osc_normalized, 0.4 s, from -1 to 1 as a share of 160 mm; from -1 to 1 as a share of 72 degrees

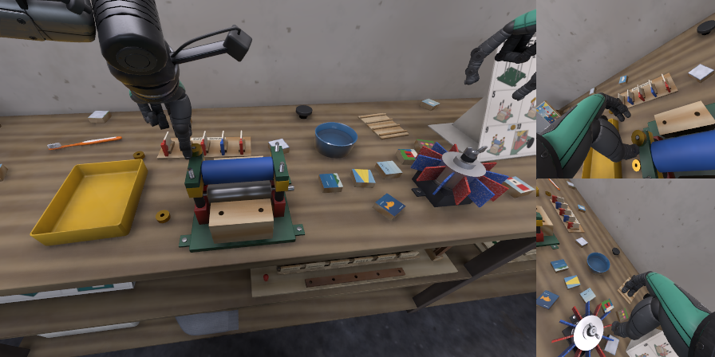R 497 -454 244, 0 0 -100, 91 42 0, 57, tips 15 11 125, 24 82 126, 6 83 126, -10 40 66, -21 40 59. L 508 95 154, 0 1 -100, -97 -26 -1, 50, tips 14 -9 125, 24 -74 125, 6 -75 125, -10 -40 66, -21 -39 60. Base. Head -7 36. Camera 161 -11 393, 69 -10 -71, -12 -99 2

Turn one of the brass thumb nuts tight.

[0.000, 0.000, 0.000, 0.000, 0.000, 0.000, -0.19, 0.000, 0.000, 0.000, 0.000, 0.000, 0.000, 0.000, 0.000, 0.000, 0.000, 0.000, 0.000, 0.000, 0.000, 0.000, 0.084, -0.138, -0.006, 0.000, 0.000, 0.000, 0.26, 0.009, -0.037, -0.002, 0.000, 0.000, 0.000, 0.000, 0.000, 0.000, 0.000, 0.000, 0.000, 0.000, 0.000, 0.000, 0.002, 0.002, 0.000, 0.000, 0.000]
